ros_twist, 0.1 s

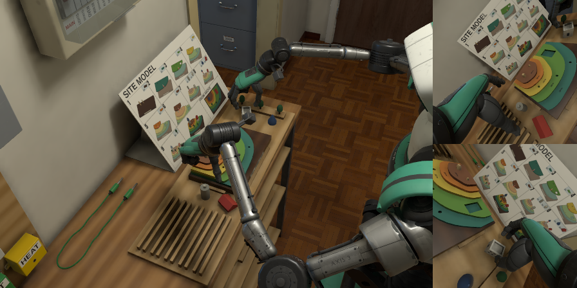R 604 -240 78, 0 0 -100, 89 45 0, 48, tips 15 16 124, 24 79 126, 6 79 125, -10 40 66, -21 39 59. L 578 122 144, -2 1 -100, -92 40 2, 96, tips 15 13 123, 24 -106 124, 6 -106 125, -10 -40 66, -22 -39 60. Base. Camera 190 780 973, 33 -63 -70, -90 -43 -4

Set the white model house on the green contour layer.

right_twist: {linear: {x: -0.001, y: -0.007, z: -0.062}, angular: {x: 0.00, y: 0.00, z: 0.00}}
right_gripper: {position: 0.048}
right_thumb: {thumb_x: 0.000, thumb_y: 0.000, thumb_z: 0.000}
right_index: {index_x: 0.000, index_y: 0.000, index_z: 0.000}
right_middle: {middle_x: 0.000, middle_y: 0.000, middle_z: 0.000}
right_ring: {ring_x: 0.000, ring_y: 0.000, ring_z: 0.000}
right_little: {little_x: 0.000, little_y: 0.000, little_z: 0.000}
left_twist: {linear: {x: 0.000, y: 0.000, z: 0.000}, angular: {x: 0.00, y: 0.00, z: 0.00}}
left_gripper: {position: 0.096}
left_thumb: {thumb_x: 0.000, thumb_y: 0.000, thumb_z: 0.000}
left_index: {index_x: 0.000, index_y: 0.000, index_z: 0.000}
left_middle: {middle_x: 0.000, middle_y: 0.000, middle_z: 0.000}
left_ring: {ring_x: 0.000, ring_y: 0.000, ring_z: 0.000}
left_little: {little_x: 0.000, little_y: 0.000, little_z: 0.000}
cmd_vel: {linear: {x: 0.000, y: 0.000}, angular: {z: 0.00}}
